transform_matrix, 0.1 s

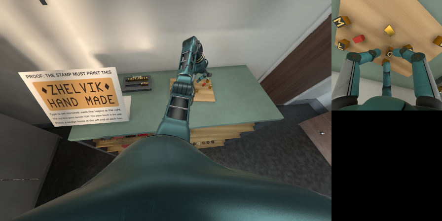R 620 -255 60, 0 1 -100, 12 99 1, 32, tips 0 -24 152, 21 12 152, -21 12 152. Base. Camera 97 -7 599, 50 -5 -86, -11 -99 0
matrix: -0.993 0.118 -0.001 0.620 0.118 0.993 0.008 -0.255 0.002 0.008 -1.000 0.060; gripper: 0.032; thumb: 0.000 -0.024 0.152; index: 0.021 0.012 0.152; middle: -0.021 0.012 0.152
base: 0.000 0.000 0.000

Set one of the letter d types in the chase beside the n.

matrix: -0.993 0.118 -0.002 0.620 0.118 0.993 -0.001 -0.255 0.002 -0.001 -1.000 0.057; thumb: 0.000 -0.025 0.152
